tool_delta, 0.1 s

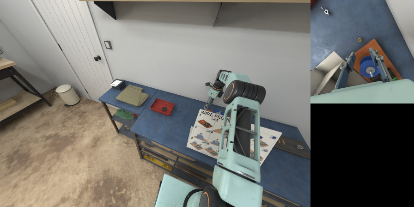R 438 625 590, 0 100 0, 74 0 68, 53. Base. Camera 1544, 0 71 70, 100 0 0

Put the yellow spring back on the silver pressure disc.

R528497535499501463500 B500500500
